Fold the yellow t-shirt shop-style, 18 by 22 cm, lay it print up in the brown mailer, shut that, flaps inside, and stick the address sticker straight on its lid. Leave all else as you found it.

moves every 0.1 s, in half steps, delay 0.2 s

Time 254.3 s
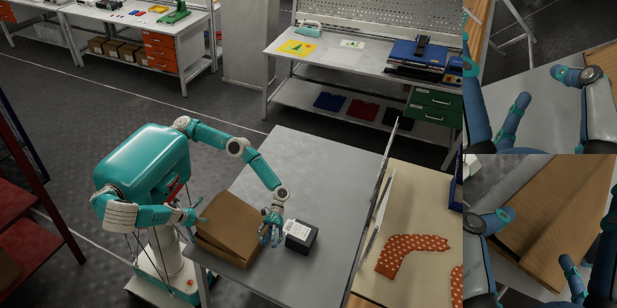C542 R455799476545577546588471461071t500458623i592500613m500542623r404500609e409705408 L527801442469545417405476522034t500524623i592500613m500476623r407500612e498752538

R501498502e503506496 L492512488
L496502497
Ri504500497
Li504500497
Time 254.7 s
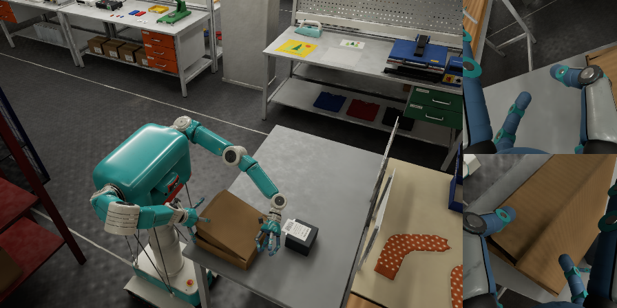C542 R456799477546576545587471461071t500458623i590500614m500542623r404500609e409706407 L526805439469545416405477522034t500524623i590500614m500476623r407500612e495758534

R500498500 L496496502
R504504498i503500497 L493496504
R506508495i503500497 L492496506i503500497
R506508495i503500497e504518489 L490496507i503500497
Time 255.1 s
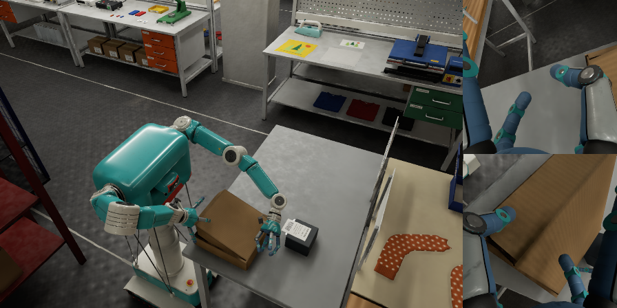C542 R456800476546576545587471461071t500458623i594500611m500542623r404500609e410707407 L525805439469545416405477522034t500524623i593500612m500476623r407500612e496757535

R504506498e503518487 L488496506i503500497
R504504498e504516491 L489496505
R504504498e503514492 L491496505
R504506495e503516492
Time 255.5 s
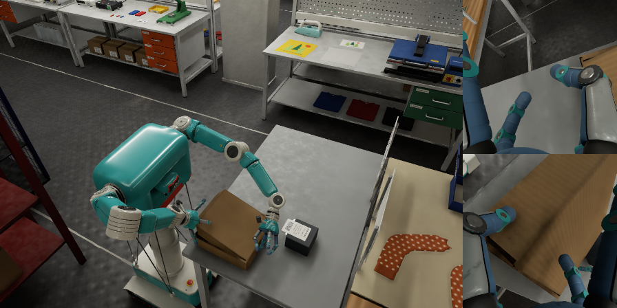C542 R458802476546576546588471461071t500458623i593500611m500542623r404500609e410710405 L523805440469545416405477522034t500524623i593500612m500476623r407500612e498753538

R506508495e503514492
R509508495e505516493
R509508495e504518491 L498498501
R509508495t500501500e504518491 Lr498500498
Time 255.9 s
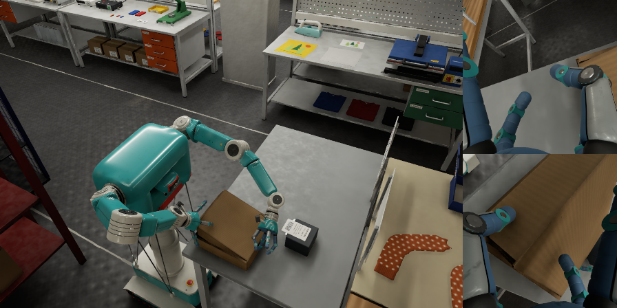C542 R459804475546576546587471461071t500458623i593500611m500542623r404500609e411713403 L523805441469545416405477522034t500524623i593500611m500476623r407500612e498752538

R510506493e502512495 Lr497500498
R510506493e502512495
R509504495e501512493
R507502496t500503500e501512493 Lr497500497
